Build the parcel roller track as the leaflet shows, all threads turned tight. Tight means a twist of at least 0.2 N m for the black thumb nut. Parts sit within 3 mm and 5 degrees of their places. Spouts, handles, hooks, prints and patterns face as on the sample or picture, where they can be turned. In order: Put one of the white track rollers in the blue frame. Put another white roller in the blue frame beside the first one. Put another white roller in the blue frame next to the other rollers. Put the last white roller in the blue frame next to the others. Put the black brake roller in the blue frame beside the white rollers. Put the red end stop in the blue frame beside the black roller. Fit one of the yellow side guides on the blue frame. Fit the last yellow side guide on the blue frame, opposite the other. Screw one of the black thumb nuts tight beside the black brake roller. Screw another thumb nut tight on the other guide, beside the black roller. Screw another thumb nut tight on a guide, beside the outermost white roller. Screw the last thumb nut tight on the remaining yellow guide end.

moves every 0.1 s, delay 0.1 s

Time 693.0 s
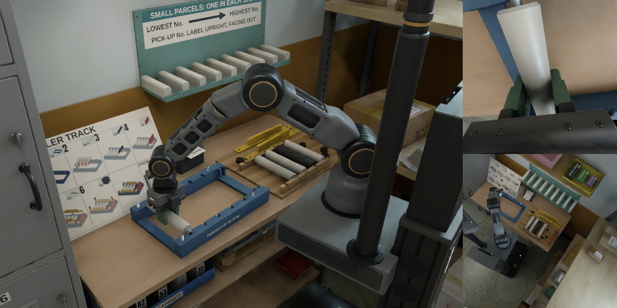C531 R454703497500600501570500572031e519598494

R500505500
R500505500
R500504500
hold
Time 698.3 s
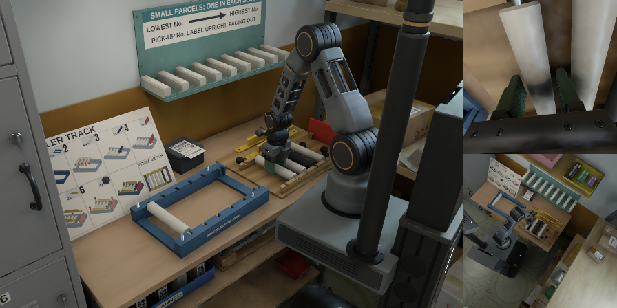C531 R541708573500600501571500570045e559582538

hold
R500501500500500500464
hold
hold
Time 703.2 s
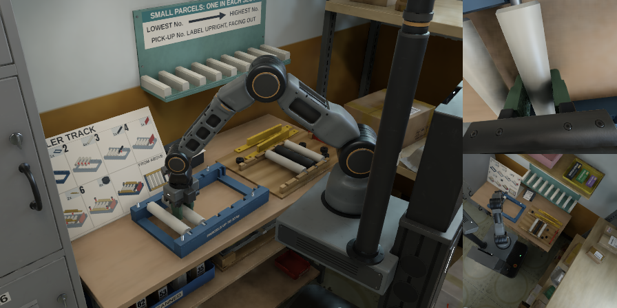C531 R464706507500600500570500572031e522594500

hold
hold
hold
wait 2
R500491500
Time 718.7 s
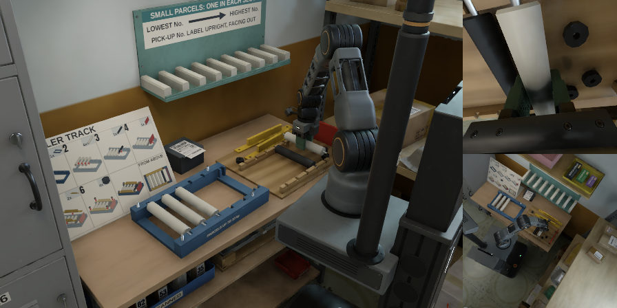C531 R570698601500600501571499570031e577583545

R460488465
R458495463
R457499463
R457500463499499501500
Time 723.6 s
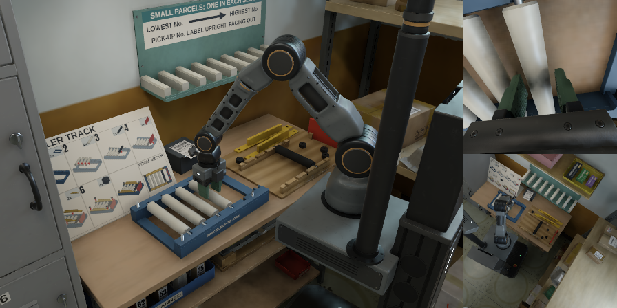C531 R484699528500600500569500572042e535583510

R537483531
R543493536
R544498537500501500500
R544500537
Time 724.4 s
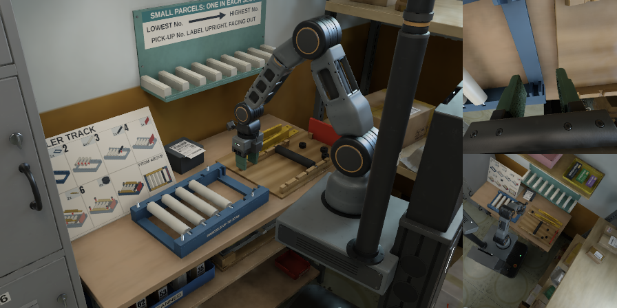C531 R516691555499600500570501571045e555573519

R544500538501501499500
R543500538
R543501538
R543501537
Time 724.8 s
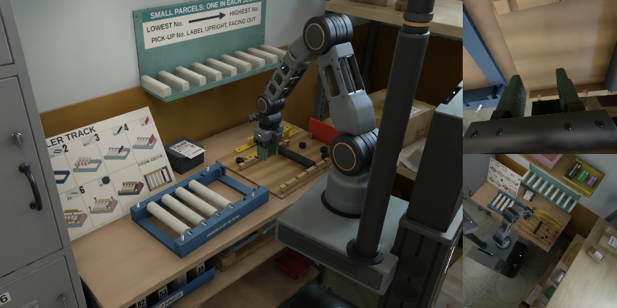C531 R535690570500600500571500571045e563573526

R542502536
R537503532
R531505527500501500500
R526510522
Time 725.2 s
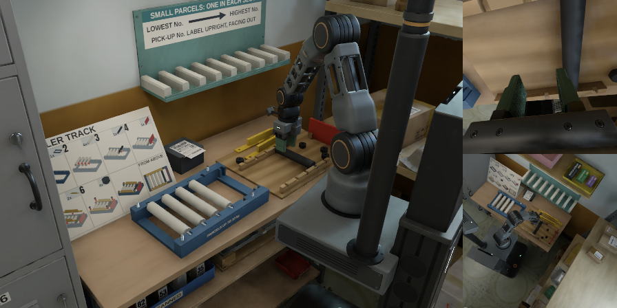C531 R552691584500600500571500571045e570575533

R521513519
R513514512
R505512505
R501507501
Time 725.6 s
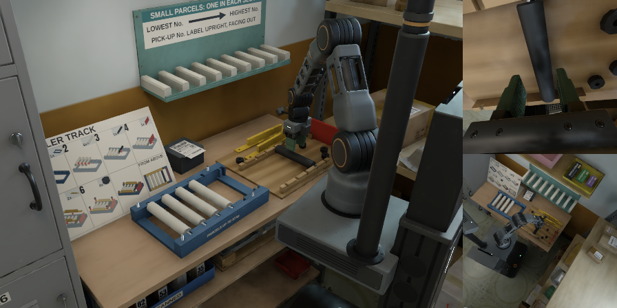C531 R561696592499600500571500570045e573579540

R500503500
hold
hold
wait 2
R500505500
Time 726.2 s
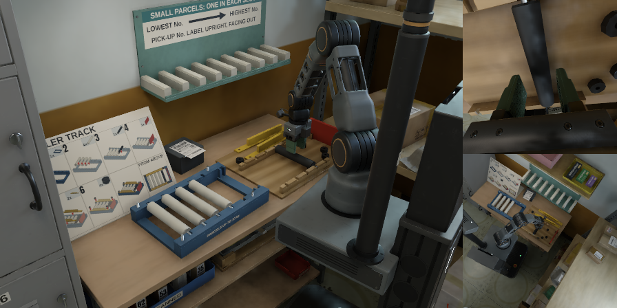C531 R561698592500600500571500570045e573580541

R500512500
R499519500
R499522500
R500519500
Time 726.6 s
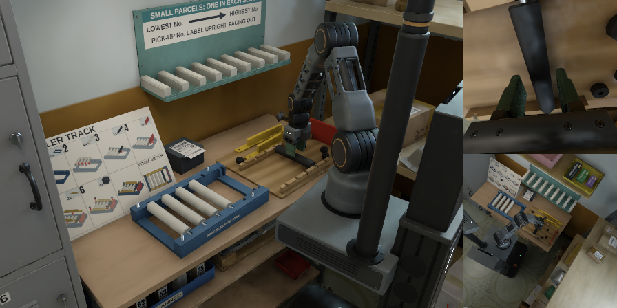C531 R561702592500600500571500570045e572583544

R501514500500500500460
R500509500500500500460
R500506500500500500460
R500503500
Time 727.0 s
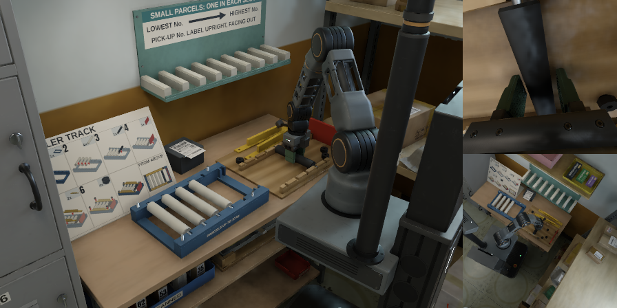C531 R561709592500600500571500570045e571587548

R500501500500500500462
hold
hold
hold
hold
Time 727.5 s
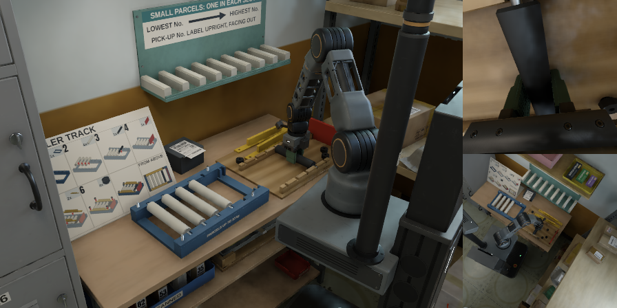C531 R561709592500600500571500570031e571587548

R500493500
R500483500
R499469500
R496461497
R484464486
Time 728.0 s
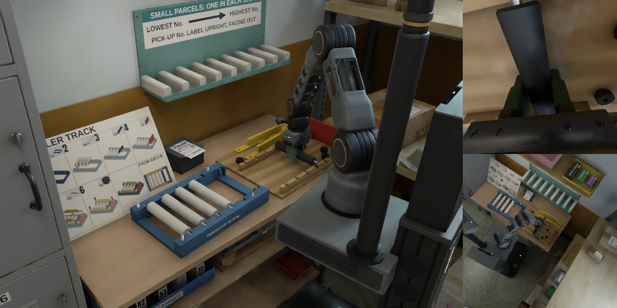C531 R561703592500600500571500570031e572583544

R471473475
R462485468
R459493466500499500500
R458498465
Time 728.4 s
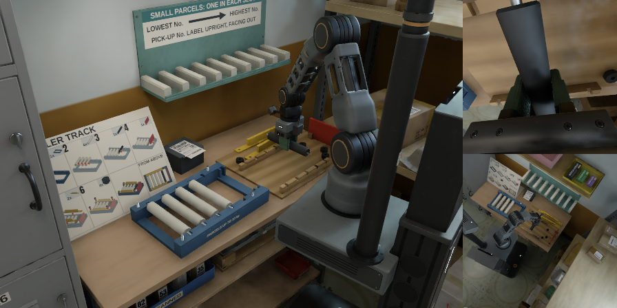C531 R550691583500600500571500570031e569575532

R457500465
R457501465
R457500465
R457500464
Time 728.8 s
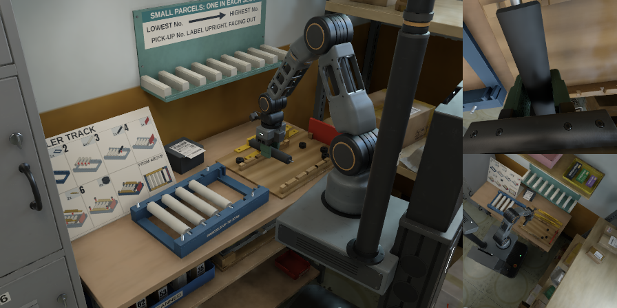C531 R533691569500600501571499571031e562574525

R457500464
R457500465500499500500
R458501466
R461502467
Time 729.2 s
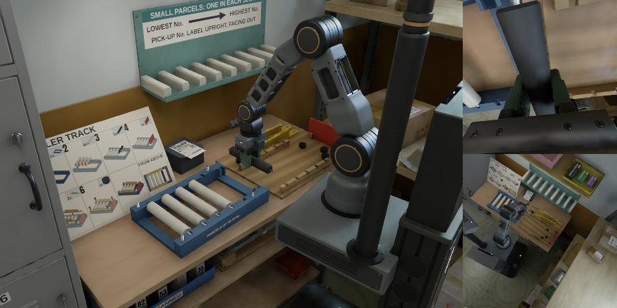C531 R515690554500600501570499571031e554574519

R464505470
R468508475499499501500
R474513479
R480518485
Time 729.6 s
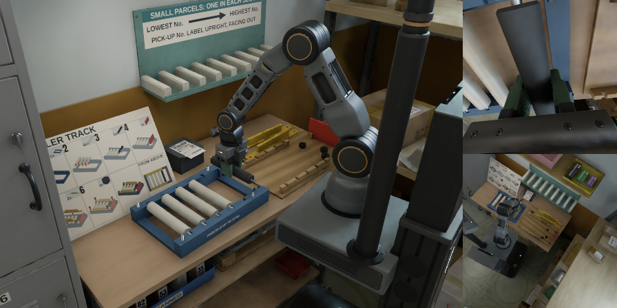C531 R500692542500600501570499572031e546576514

R486522489
R493520494
R498514498
R500506500
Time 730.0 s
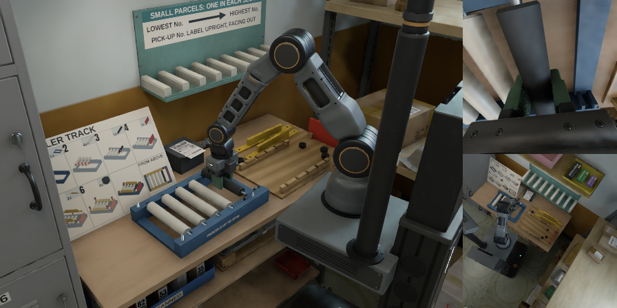C531 R493700537500600500569500572031e538582515

hold
hold
hold
R500502501
R500505501
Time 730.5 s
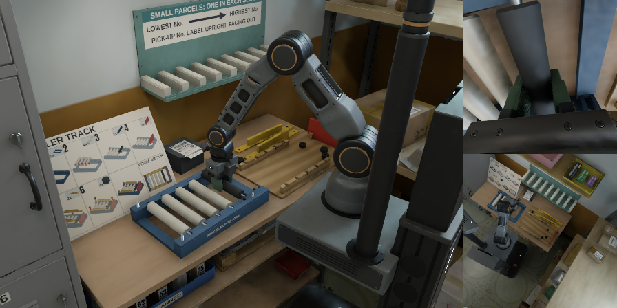C531 R493702537500600500569500572031e537583515

R500506500
R500505500
R500505500
R500506500
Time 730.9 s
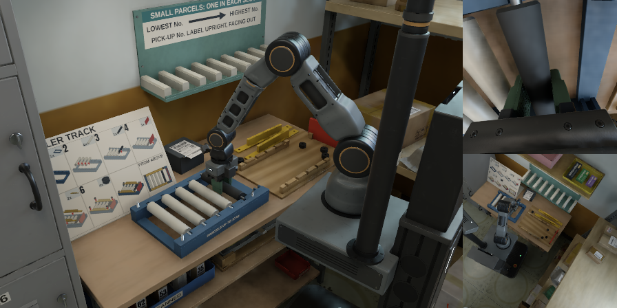C531 R493704537500600500569500572031e536584516

hold
hold
hold
R500500500500500500511
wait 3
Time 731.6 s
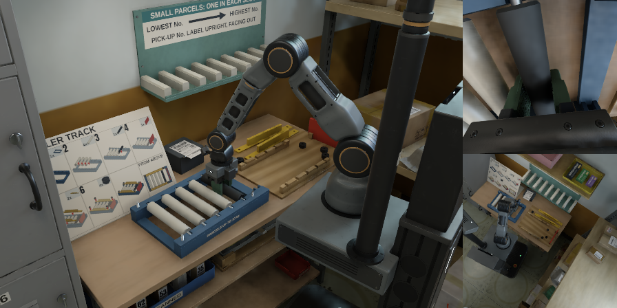C531 R493706537500600500569500572031e535585516

hold
hold
hold
hold
R500492500
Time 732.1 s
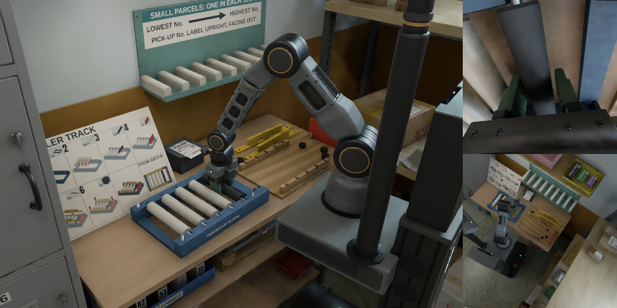C531 R493706537500600500569500572042e535585516

R500482500
R500468500
R502459501
R508455508
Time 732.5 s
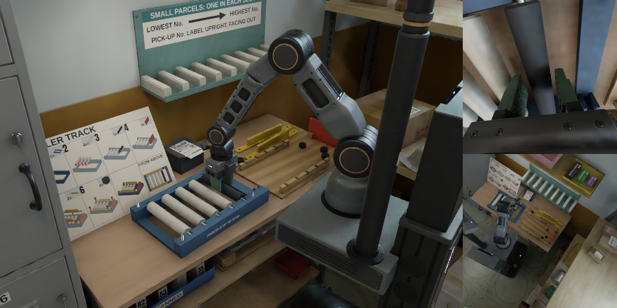C531 R493699537500600500569500572042e539581514

R517459516500500500484
R529473525
R537486532
R541495536
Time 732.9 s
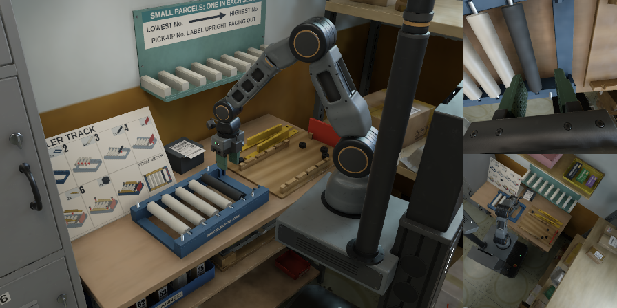C531 R500683543499600500569500572037e552572512

R542499537500501500500
R542501537
R542501537
R542501537
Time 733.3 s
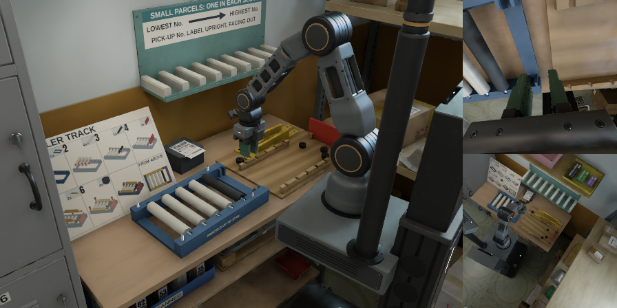C531 R518681558499600500570501571026e560570516

R542500537501501499500
R542501538
R542501538
R542501538
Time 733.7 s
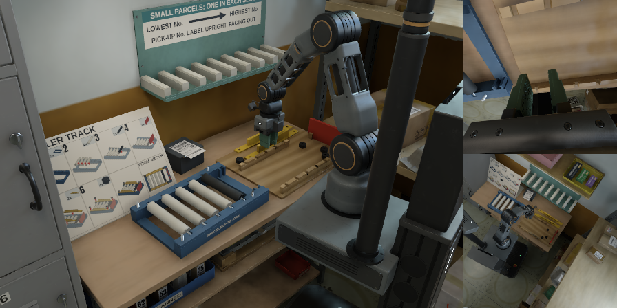C531 R535681573499600500571500571026e566571522

R541500538
R542501537
R542501537
R542501538500501499500
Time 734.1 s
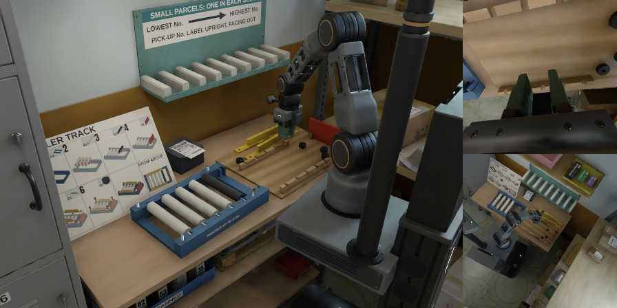C531 R553681588500600500571500571026e572573529

R542501538
R542501538
R542501537
R541501537501501500500
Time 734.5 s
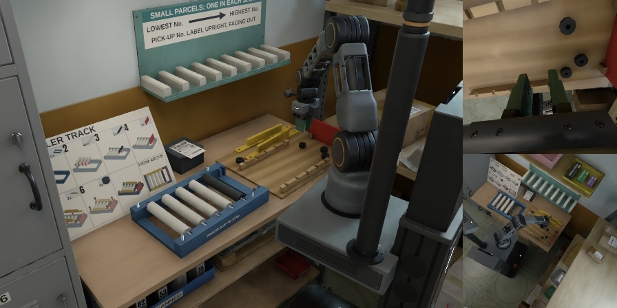C531 R571681603500600500571500570026e578577538

R540501536
R536501532
R531502527
R526504523
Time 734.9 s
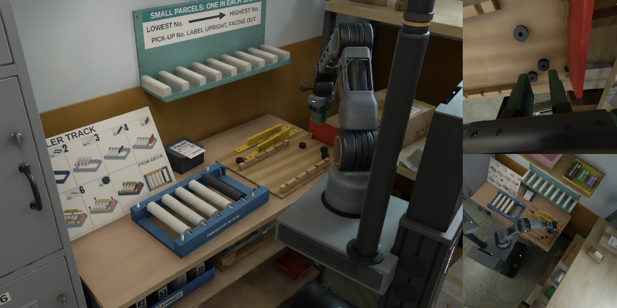C531 R587682618500600500572500569026e585584547

R522506520
R514508513
R506509506
R501506502
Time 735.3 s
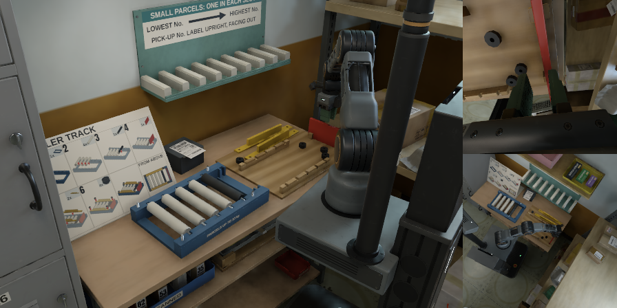C531 R597684626500600500572500569026e589591553

hold
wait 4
R499500500
hold
hold
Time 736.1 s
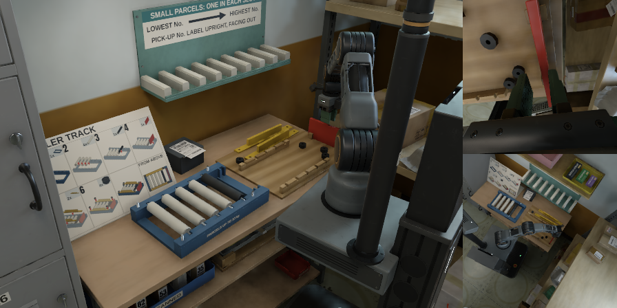C531 R597685626500600501572499569026e589592553

hold
R502505501
R504511503
R504518504
R503522503
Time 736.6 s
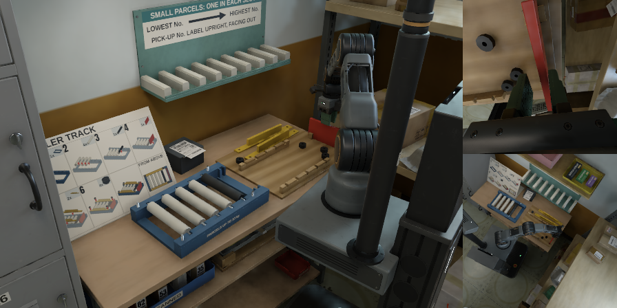C531 R598689627500600501572499569026e590593554

R501521501
R500516500500500500474
R500510500
R500506500
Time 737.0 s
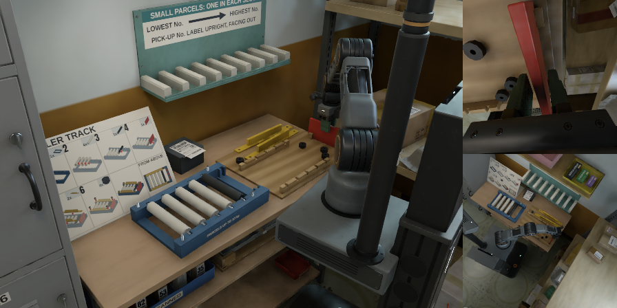C531 R598696627500600500572500569026e590597558

hold
hold
R500500500
hold
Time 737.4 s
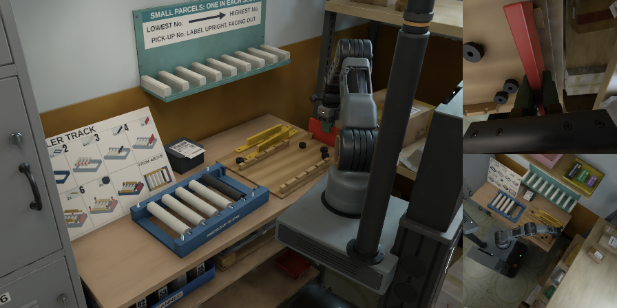C531 R598697627500600500572499570012e590598558

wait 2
R500492500
R500483500
R499472500
R497466498
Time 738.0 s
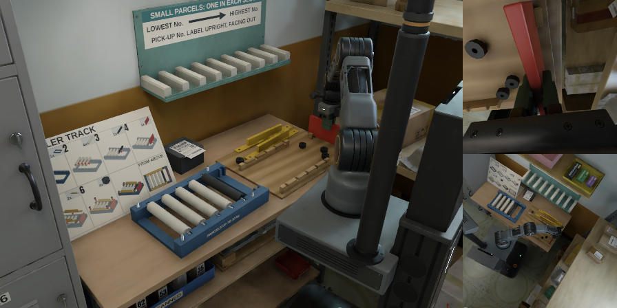C531 R598693627500600500572500569012e590597557

R488463490
R477465480
R466476470
R459488465500499501500
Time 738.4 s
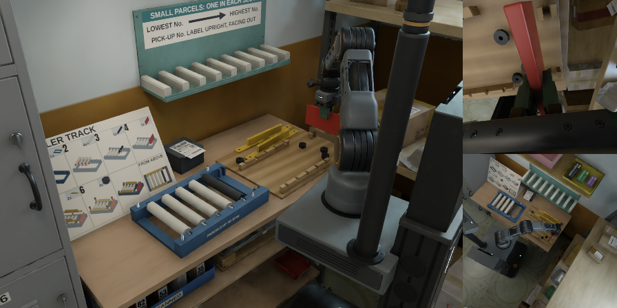C531 R592679622500600501572499569012e588587550

R456496463
R456499462501500501500
R456500461501500501500
R456500461
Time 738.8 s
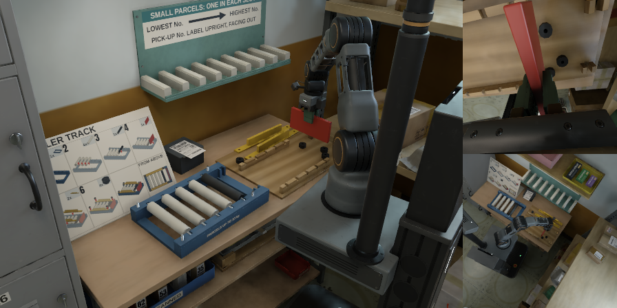C531 R573677607499600502572499570012e581578539

R456500462500499501500
R456500462
R456499462500499501500
R456499463
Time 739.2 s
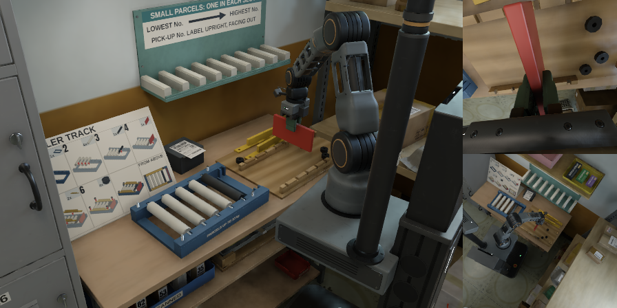C531 R555677591498600503571499570012e574572529

R456500463500499501500
R456500463
R456500462501500501500
R456499462501500501500
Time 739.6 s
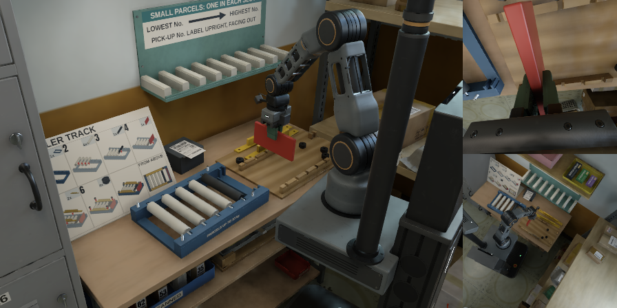C531 R536677575498600503570499571012e569569521

R456500463
R457500465500499501500
R463503469500499501500
R468505473
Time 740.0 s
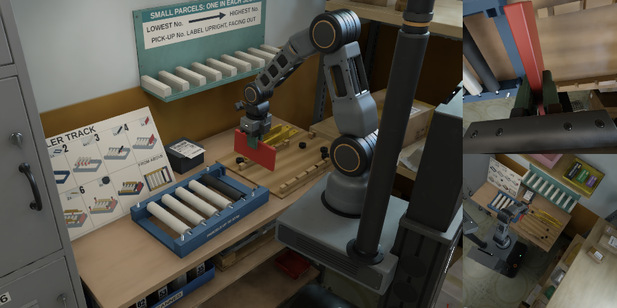C531 R518677560497600505570499572012e564569514

R473509478500500501500
R478513483
R487515490
R494512496
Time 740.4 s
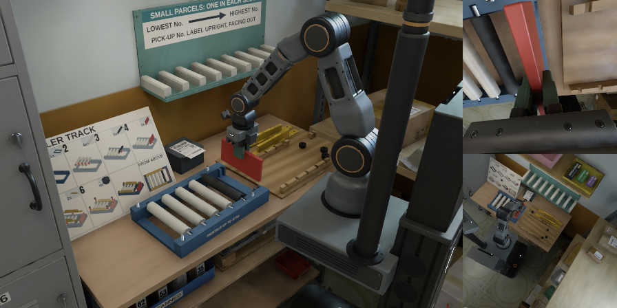C531 R508682551496600505570499572012e558570513

R499507500
hold
hold
hold
hold
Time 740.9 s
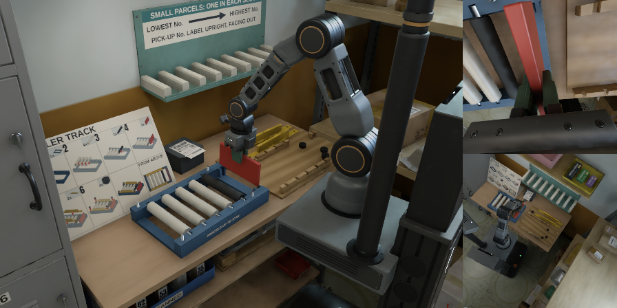C531 R507685551496600505570500572012e555572514

R500501500
R500502500
R500504499501500501500
R500505499
R501505499500500500500
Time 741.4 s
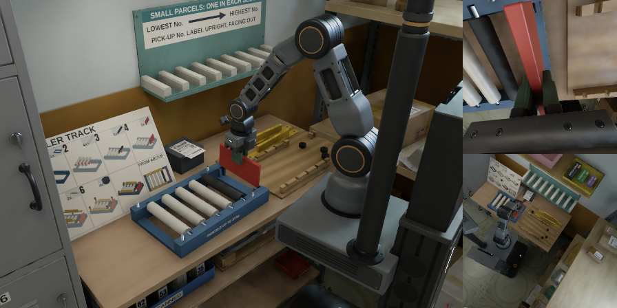C531 R507686551495600505570500572012e555572514

R501504499499500499500
R501503499498500499500
R500503500498500498500
R499505501498500498500
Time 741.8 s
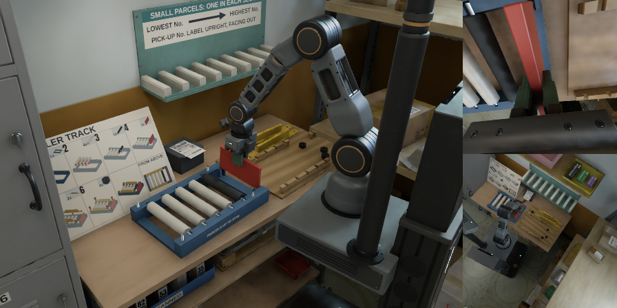C531 R508688550496600504570500572012e554573515

R499507501498500498500
R499510501498500498500
R499512502
R499513501
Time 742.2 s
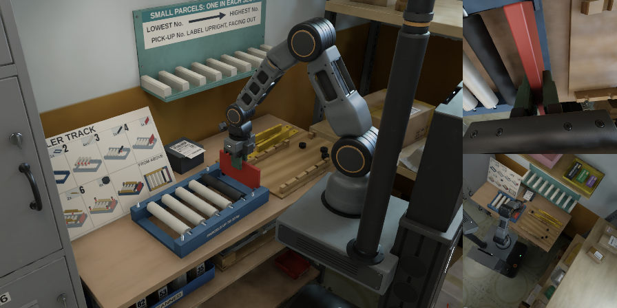C531 R507691551499600501570500572012e551575518

R500511500
R500508500
R500505500
hold
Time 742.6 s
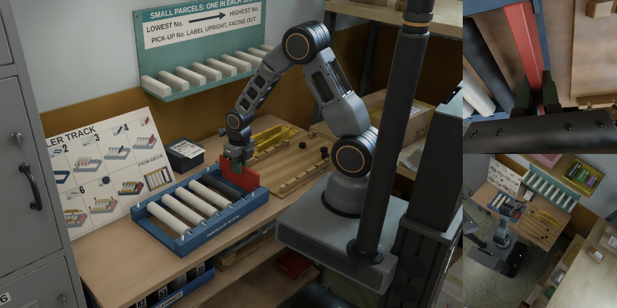C531 R507696551499600501570500572012e548577520

hold
R500500500500500500512
hold
hold
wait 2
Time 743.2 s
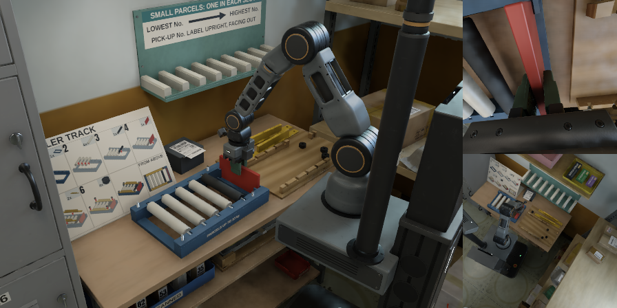C531 R507696551500600501569500572019e547578520

hold
hold
hold
R500492500
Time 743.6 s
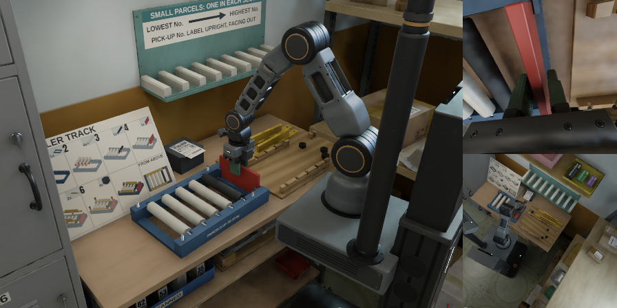C531 R507696551500600501569500572024e547578520

R500484502500499500500
R503474509500496500500
R507470518500490500500
R512475532500483500500
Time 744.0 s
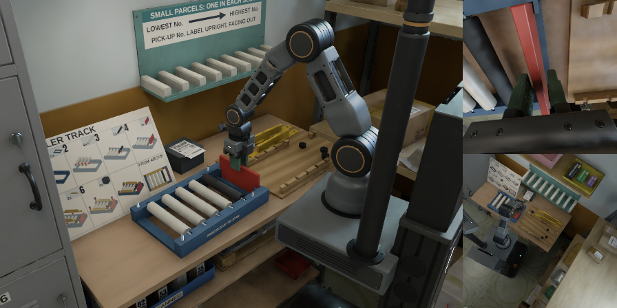C531 R508690553500600501568500574024e551575518

R516486544500477500500
R519495550500474499500
R520498551500473499500
R519500551500473500500
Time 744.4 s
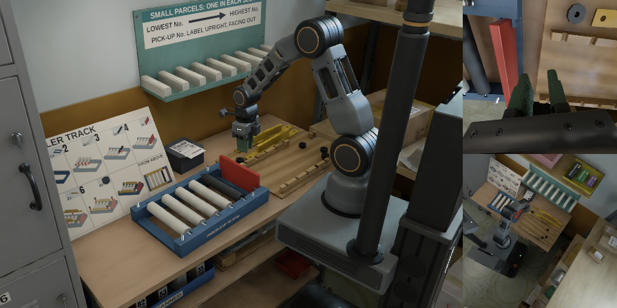C531 R514683569500600500543500590024e556575523

R519501552500473500500
R519501551501472500500
R519500551501472500500
R519500551501473500500
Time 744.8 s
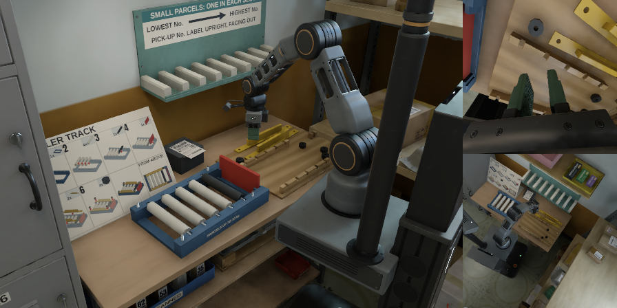C531 R522683590500600500505500600024e558580534

R519500551500473499500
R519501550500473499500
R519501549501474500500
R517503545501476500500
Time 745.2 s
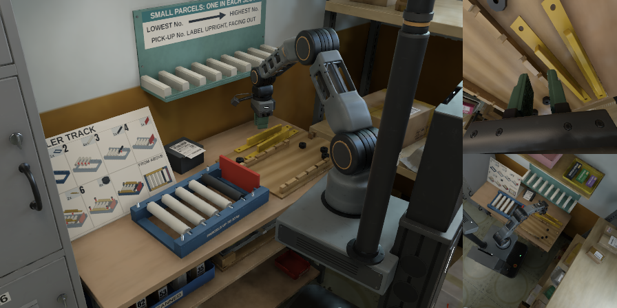C531 R531683611500600500467501594024e560588545

R515506539501479500500
R511511533500482500500
R510516527500485500500
R506522518501490500500
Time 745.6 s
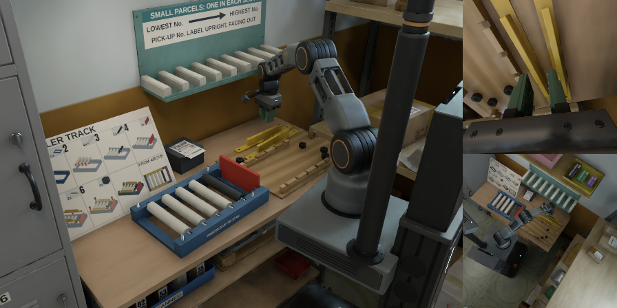C531 R537685628500600500439500579024e562599555

R504525511501495500500
R501521504
R500514501
R500507500
